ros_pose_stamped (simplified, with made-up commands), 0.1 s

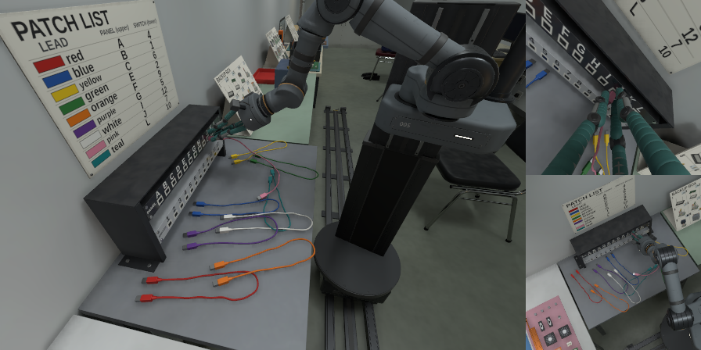R 329 -557 180, 30 -79 -54, 16 -51 84, 16. Base. Camera 843 -49 576, -66 -41 -63, -52 86 -1
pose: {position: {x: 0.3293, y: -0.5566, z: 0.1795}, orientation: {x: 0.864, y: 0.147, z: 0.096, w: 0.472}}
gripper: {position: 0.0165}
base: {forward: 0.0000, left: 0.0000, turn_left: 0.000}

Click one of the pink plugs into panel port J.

pose: {position: {x: 0.3307, y: -0.5613, z: 0.1821}, orientation: {x: 0.859, y: 0.147, z: 0.097, w: 0.480}}
gripper: {position: 0.0003}
